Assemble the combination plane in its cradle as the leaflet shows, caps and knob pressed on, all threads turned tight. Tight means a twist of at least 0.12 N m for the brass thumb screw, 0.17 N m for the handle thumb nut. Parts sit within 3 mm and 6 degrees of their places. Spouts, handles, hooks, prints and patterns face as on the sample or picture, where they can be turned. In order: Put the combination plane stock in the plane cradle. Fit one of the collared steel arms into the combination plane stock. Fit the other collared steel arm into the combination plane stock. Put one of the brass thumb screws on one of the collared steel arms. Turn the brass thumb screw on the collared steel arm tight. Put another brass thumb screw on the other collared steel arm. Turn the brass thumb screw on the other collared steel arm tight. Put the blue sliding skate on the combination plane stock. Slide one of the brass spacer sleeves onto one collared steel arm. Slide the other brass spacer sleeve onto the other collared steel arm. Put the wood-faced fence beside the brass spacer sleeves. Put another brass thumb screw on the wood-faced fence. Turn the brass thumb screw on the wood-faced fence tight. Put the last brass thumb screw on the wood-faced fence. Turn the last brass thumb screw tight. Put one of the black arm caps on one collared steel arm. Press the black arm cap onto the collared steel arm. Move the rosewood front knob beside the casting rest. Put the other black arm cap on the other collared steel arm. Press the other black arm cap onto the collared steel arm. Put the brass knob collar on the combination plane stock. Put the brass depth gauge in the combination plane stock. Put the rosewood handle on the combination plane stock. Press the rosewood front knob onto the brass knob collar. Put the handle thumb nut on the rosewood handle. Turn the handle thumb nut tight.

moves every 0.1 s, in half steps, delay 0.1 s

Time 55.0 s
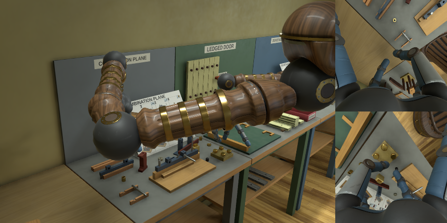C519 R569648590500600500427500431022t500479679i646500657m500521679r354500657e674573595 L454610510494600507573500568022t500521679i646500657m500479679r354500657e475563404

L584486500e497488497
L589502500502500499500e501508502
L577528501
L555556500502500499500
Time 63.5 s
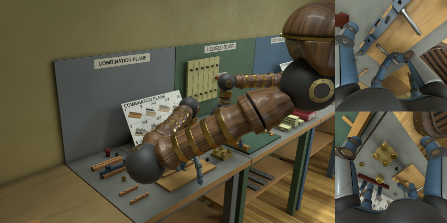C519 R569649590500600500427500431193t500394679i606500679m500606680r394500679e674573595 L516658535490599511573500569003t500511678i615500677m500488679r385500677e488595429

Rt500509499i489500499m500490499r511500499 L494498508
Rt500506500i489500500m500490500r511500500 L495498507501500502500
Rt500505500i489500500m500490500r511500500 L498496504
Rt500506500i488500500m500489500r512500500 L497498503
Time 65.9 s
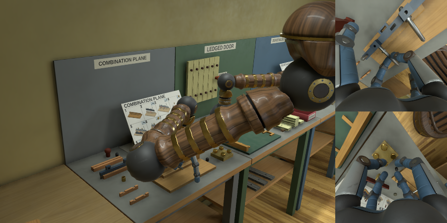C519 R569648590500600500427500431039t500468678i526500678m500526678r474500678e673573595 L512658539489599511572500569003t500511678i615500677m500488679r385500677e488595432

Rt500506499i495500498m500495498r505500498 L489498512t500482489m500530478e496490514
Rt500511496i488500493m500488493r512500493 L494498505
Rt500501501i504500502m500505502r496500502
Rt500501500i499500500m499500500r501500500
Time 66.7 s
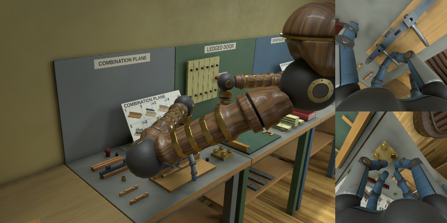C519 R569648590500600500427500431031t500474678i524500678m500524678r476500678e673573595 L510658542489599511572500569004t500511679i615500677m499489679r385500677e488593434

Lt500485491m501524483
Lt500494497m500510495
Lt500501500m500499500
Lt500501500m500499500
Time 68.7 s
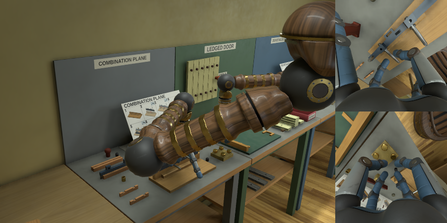C519 R569650590500600500432500427034t500473679i526500678m500526678r474500678e673573595 L510654542489599511572500569022t500521679i644500660m500479679r356500660e487592434

R505520493501466502500 L484450503
R506520495501464502500 L464466507497500497500
R508522494500464500500 L435480513495500497500
R506522492500464500500 L412490517495500497500e488470513
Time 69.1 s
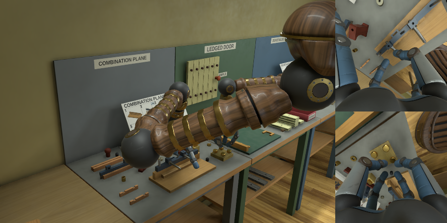C519 R570655589500600500453500412034t500473679i526500678m500526678r474500678e674574595 L504644543491599510572500569022t500521679i643500660m500479679r357500660e485587435

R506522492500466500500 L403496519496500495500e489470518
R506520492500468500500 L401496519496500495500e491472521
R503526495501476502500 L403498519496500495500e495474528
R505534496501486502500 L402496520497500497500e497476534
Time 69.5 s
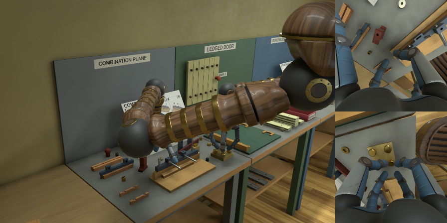C519 R571660587500600500477500403034t500473679i526500678m500526678r474500678e674574594 L482644547495600505572500569022t500521679i643500660m500479679r357500660e482580439

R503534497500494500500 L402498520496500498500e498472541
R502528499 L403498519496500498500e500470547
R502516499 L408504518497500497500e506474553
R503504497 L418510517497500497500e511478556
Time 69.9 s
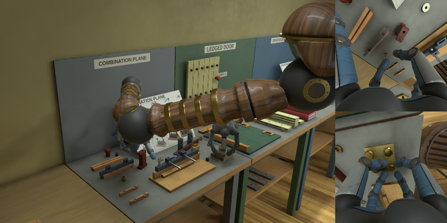C519 R571667587500600500482500402034t500473679i526500678m500526678r474500678e674577593 L460644552499600502573500569022t500521679i643500660m500479679r357500660e481574446

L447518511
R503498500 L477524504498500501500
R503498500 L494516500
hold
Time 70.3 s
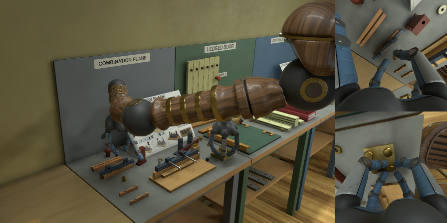C519 R571667587500600500481500402034t500473679i526500678m500526678r474500678e674577593 L450648554501600500573499569022t500521679i643500660m500479679r357500660e483572455

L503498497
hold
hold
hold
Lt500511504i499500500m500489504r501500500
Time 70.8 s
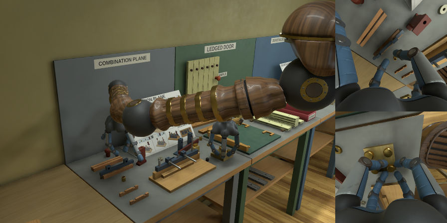C519 R571667587500600500481500402034t500473679i526500678m500526678r474500678e674577593 L450649554500600500573500569022t500521679i643500660m500479679r357500660e483572455

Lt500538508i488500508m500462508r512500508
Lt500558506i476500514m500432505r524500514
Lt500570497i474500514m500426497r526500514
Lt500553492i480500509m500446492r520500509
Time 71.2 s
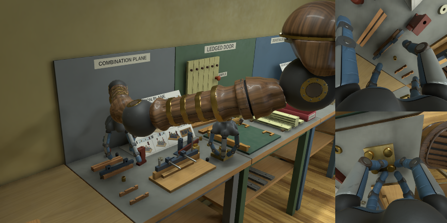C519 R571667587500600500481500402034t500473679i526500678m500526678r474500678e674577593 L450649554500600500573500569093t500557687i630500670m500445687r370500671e483572455

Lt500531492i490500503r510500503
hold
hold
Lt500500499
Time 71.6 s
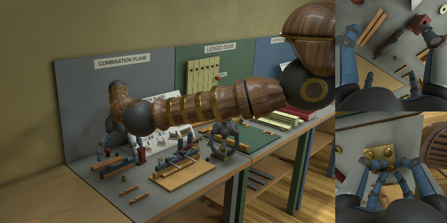C519 R571667587500600500481500402034t500473679i526500678m500526678r474500678e674577593 L450649554500600500573500569196t500610679i609500679m500391679r391500679e483572455

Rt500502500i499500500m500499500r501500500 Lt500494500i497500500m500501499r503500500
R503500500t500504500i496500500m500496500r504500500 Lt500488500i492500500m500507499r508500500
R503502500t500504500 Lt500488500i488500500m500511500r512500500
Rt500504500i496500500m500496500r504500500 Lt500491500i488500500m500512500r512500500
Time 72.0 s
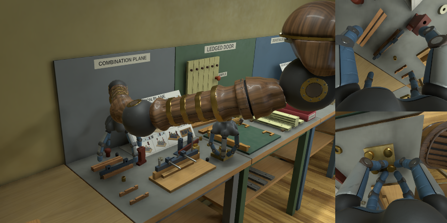C519 R571668587500600500481500402029t500476679i525500679m500524679r475500678e674577593 L450649554500600500573500569186t500601679i603500679m500396679r397500679e483572455

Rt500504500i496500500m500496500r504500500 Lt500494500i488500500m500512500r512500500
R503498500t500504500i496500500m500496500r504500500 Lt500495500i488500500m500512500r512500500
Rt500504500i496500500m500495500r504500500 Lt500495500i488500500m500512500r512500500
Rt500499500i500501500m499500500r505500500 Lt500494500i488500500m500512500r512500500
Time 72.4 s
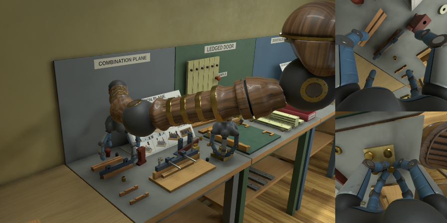C519 R571668588500600500481500402021t500480679i521500679m500521679r479500679e674578593 L450649554500600500573500569162t500592679i588500679m500411679r412500679e483572455

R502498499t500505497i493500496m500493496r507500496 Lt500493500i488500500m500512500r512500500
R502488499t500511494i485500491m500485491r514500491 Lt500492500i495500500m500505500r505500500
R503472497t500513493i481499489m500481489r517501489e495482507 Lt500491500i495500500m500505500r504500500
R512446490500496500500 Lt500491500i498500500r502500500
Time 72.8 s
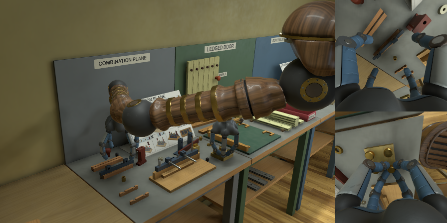C519 R571666587500600500481500402018t500481678i520500678m500519678r482499678e674577593 L450649554500600500573500569142t500583679i577500679m500423679r423500679e483572455

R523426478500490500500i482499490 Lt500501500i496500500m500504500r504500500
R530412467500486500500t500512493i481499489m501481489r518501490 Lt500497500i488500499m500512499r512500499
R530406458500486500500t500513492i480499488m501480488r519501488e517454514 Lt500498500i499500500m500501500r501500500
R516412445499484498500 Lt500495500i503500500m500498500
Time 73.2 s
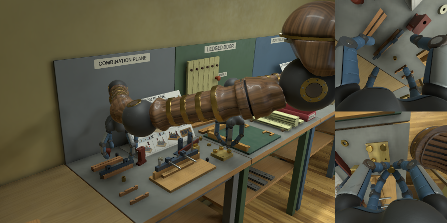C519 R576649582500600501489501401018t500482678i519500678m500519678r482499678e679570596 L450649554500600500573500569129t500578679i569500678m500430678r431500678e483572455

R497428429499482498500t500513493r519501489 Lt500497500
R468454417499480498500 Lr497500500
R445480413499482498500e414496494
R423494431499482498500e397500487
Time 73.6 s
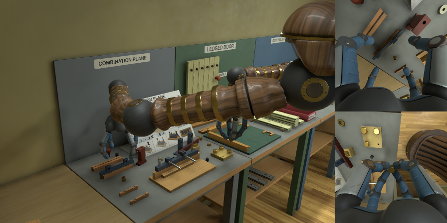C519 R573636566500600501503501400017t500482678i519500678m500519678r482500678e674562598 L450649554500600500573500569129t500575679i574500679m500426679r426500679e483572455

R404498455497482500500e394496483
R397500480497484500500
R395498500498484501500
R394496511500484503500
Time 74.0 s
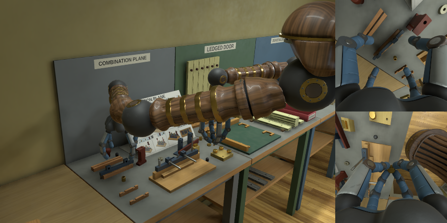C519 R551636558501600500516500401017t500482678i519500678m500519678r482500678e651561594 L450649554500600500573500569129t500575679i574500679m500426679r426500679e483572455

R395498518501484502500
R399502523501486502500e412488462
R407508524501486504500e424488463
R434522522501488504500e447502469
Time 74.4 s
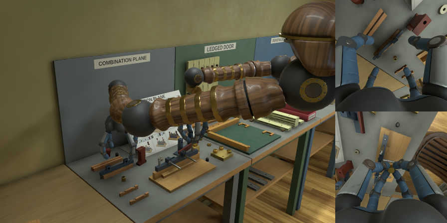C519 R528637562502600499528499404017t500482678i519500678m500519678r482500678e631559587 L450649554500600500573500569129t500575679i574500679m500426679r426500679e483572455

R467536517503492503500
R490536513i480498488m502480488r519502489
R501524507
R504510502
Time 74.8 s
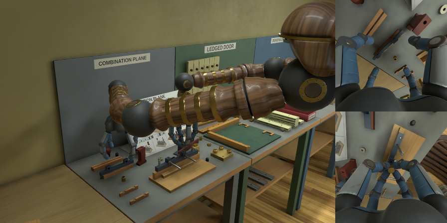C519 R520644565501600500533499405017t500482678i519500678m500519678r482500677e622561582 L450649554500600500573500569129t500575679i574500679m500426679r426500679e483572455

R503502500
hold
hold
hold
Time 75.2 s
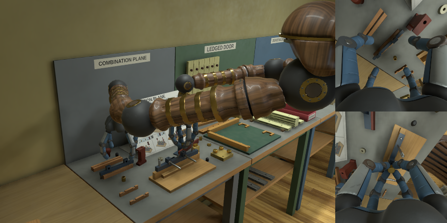C519 R520645565500600500532500405017t500482678i519500678m501519678r482500677e623562582 L450649554500600500573500569129t500575679i574500679m500426679r426500679e483572455

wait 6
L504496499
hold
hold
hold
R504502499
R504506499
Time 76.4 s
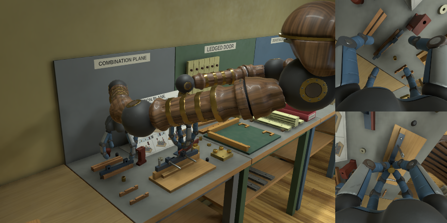C519 R520645565500600500532500405017t500482678i519500678m501519678r482500677e623562582 L450649554500600500573500569129t500575679i574500679m500426679r426500679e483572455

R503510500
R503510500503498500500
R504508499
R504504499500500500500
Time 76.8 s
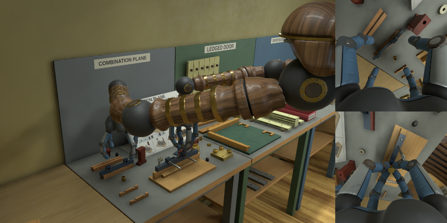C519 R520647565500600501533501406017t500482678i519500678m501519678r482500677e623563581 L450649554500600500573500569129t500575679i574500679m500426679r426500679e483572455

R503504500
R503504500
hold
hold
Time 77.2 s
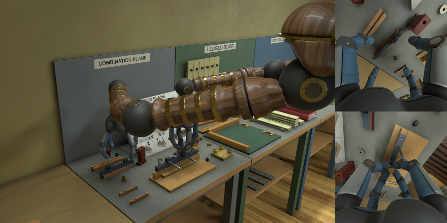C519 R520649565501600501533501406017t500482678i519500678m501519678r482500677e623564581 L450649554500600500573500569129t500575679i574500679m500426679r426500679e483572455

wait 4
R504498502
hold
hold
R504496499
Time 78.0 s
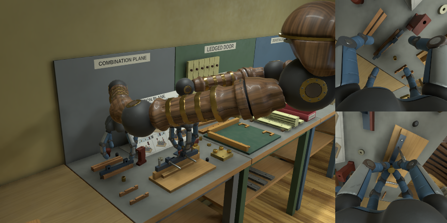C519 R520649566500600501533501406017t500482678i519500678m501519678r482500677e623564581 L450649554500600500573500569129t500575679i574500679m500426679r426500679e483572455

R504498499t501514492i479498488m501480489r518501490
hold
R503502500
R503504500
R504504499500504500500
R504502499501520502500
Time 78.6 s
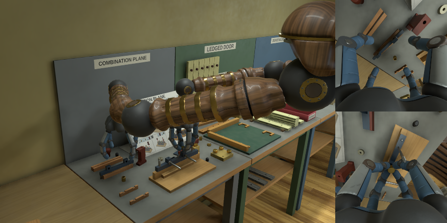C519 R520649566500600501533501406018t500482678i519500678m500519678r482500678e623564581 L450649554500600500573500569129t500575679i574500679m500426679r426500679e483572455

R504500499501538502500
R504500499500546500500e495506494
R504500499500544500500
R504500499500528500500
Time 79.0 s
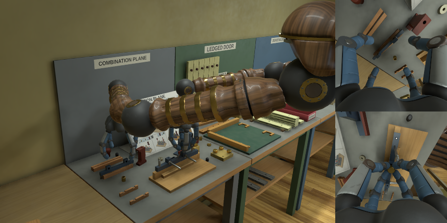C519 R520650565500600501509501400017t500482678i519500678m500519678r482500678e623565581 L450649554500600500573500569129t500575679i574500679m500426679r426500679e483572455

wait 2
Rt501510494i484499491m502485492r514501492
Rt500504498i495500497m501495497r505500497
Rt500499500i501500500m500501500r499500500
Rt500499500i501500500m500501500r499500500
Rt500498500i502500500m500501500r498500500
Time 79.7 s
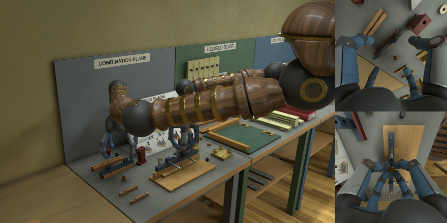C519 R520650566500600501497501400020t500480678i520500678m500520678r480500678e623566581 L450649554500600500573500569129t500575679i574500679m500426679r426500679e483572455

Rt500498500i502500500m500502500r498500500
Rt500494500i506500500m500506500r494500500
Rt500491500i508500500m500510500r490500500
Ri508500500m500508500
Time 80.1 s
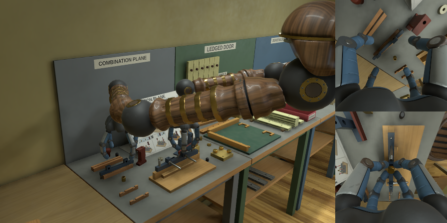C519 R521650566500600501497501400029t500476678i524500678m500524678r476500678e623566581 L450649554500600500573500569129t500575679i574500679m500426679r426500679e483572455

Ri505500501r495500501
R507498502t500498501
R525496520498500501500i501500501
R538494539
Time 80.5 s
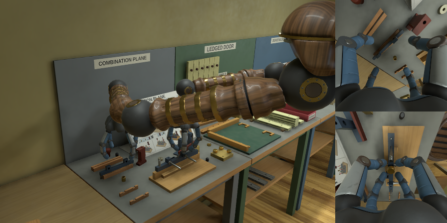C519 R521650566500600501497501400041t500470679i530500679m500530678r469500679e624566581 L450649554500600500573500569129t500575679i574500679m500426679r426500679e483572455

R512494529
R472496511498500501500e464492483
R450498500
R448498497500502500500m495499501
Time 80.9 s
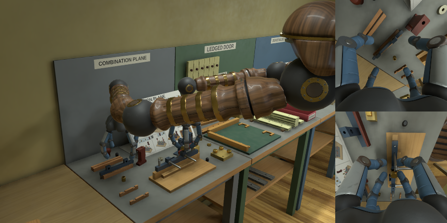C519 R521649571500600499498499400045t500469679i531500679m511534679r469500679e626566582 L450648554500600500573500569129t500575679i574500679m500426679r426500679e483572455

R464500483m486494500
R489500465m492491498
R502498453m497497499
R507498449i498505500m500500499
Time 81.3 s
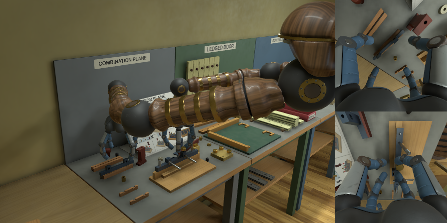C519 R515649567500600500497500400042t500469679i532491679m499530679r469500679e618565578 L450649554500600500573500569129t500575679i574500679m500426679r426500679e483572455

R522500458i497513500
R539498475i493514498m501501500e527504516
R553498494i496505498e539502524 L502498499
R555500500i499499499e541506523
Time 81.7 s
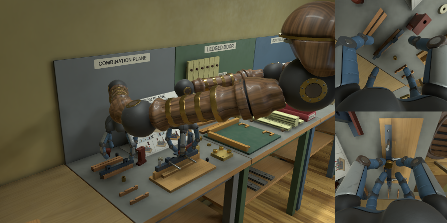C519 R520649561499600500497500400046t500465681i531502679m500531679r469500679e622566580 L450649554500600500572500569129t500575679i574500679m500426679r426500679e483572454

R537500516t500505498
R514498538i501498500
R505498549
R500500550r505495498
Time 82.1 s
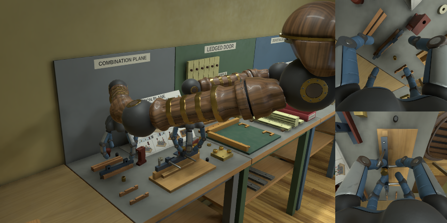C519 R526649564499600499497499400042t500470679i530500679m500531679r465508680e629566584 L450648554500600500573500569129t500575679i574500679m500426679r426500679e483572455

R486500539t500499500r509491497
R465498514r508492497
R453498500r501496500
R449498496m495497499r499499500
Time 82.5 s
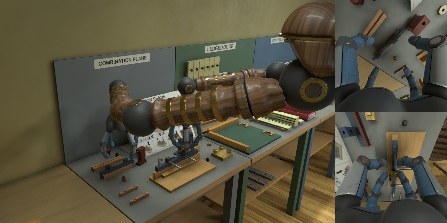C519 R521649571500600499497499400046t500469679i531500679m510534679r471499678e626566582 L451648555500600500573500569129t500575679i574500679m500426679r426500679e483572455

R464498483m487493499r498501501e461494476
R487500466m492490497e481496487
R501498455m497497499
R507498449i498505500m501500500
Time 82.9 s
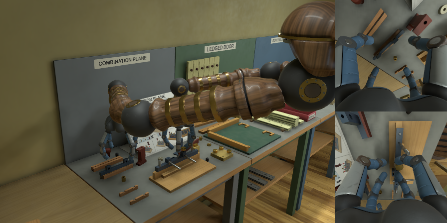C519 R515649567500600500497500400041t500469679i533492679m499530679r469499679e618565578 L450649554500600500573500569129t500575679i574500679m500426679r426500679e483572455

R523500459i496508500
R539500478i492509498
R551498496i496505499
R554500499t500503499i499503500m500501500
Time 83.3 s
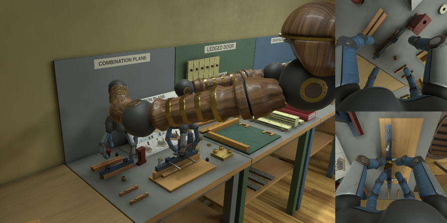C519 R520649561500600500497500400045t500465680i531498679m500530679r469499679e622566580 L450649554500600500572500569129t500575679i574500679m500426679r426500679e483572455

R537500516t500506498e526500515
R515498537t500503499i501499500
R505498549t500501500
R502500551t500499500r505495498
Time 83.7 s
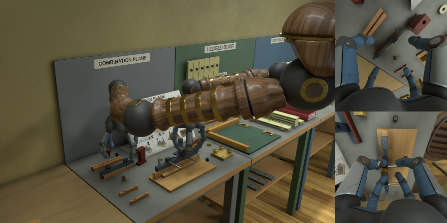C519 R526649565499600499497499400041t500470678i530500679m500531679r464509680e629566584 L450648554500600500572500569129t500575679i574500679m500426679r426500679e483572455

R486500539r509488497
R463498515r509493497
R452498502r502498500
R449498496m495498500r499501501
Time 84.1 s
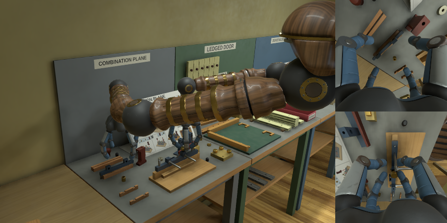C519 R521649571501600499497499400045t500469678i531500679m510534679r471498678e626566582 L451648555500600500573500569129t500575679i574500679m500426679r426500679e483572455

R463498481m486494499
R486500468m489490497e478496487
R501498455m496497499
R507498449i498505500m501500500
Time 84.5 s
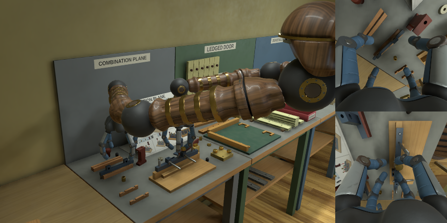C519 R515649567501600500497500400041t500469678i533492679m498530678r470500679e618565578 L450649554500600500573500569129t500575679i574500679m500426679r426500679e483572455

R523500459i495509499
R540498479i491510498
R551498496i496505499
R554500499i499502500
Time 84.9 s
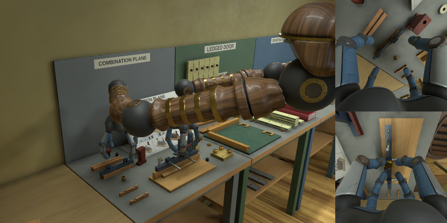C519 R520649561500600500497500400046t500465680i530499679m500530679r470500679e622566580 L450649554500600500572500569129t500575679i574500679m500426679r426500679e483572455

R537500516t500505499i501500500
R514498538e508494506
R505500549t500501500r502497499
R502500551r504495499
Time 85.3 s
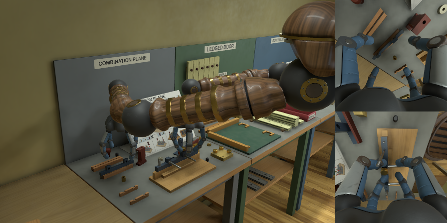C519 R526649565499600499497499400041t500470679i530500679m500530679r465510680e629567584 L450648554500600500572500569129t500575679i574500679m500426679r426500679e483572455

R486500539r508490498
R465498514t500499500r508492497
R452498502r502496499
R451498497m495498500r499499500
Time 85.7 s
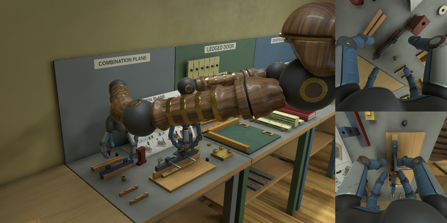C519 R521650571500600499497499400045t500469679i531500679m510534679r471499678e626566582 L451648555500600500573500569129t500575679i574500679m500426679r426500679e483572455

R464498483m486494499
R485500470m489490497e481496487
R501498473m496497499
Ri498505500m500499500
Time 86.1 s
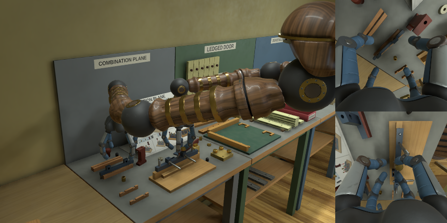C519 R515650568501600500497500400042t500469679i533493679m498530679r469499679e618565578 L450649554500600500573500569129t500575679i574500679m500426679r426500679e483572455

Ri497506499m502501500
Ri496506499
R501500489i496507499
R501500473i496508499
